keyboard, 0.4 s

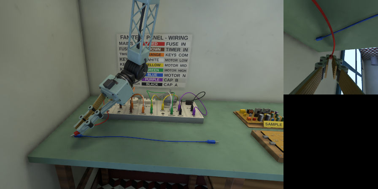R -229 332 508, -60 54 -59, 73 8 -68, 11. Base. Camera 416, 0 36 93, 100 -1 0

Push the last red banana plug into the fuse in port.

> d24 r82 w43 i15 e4 j2 x5
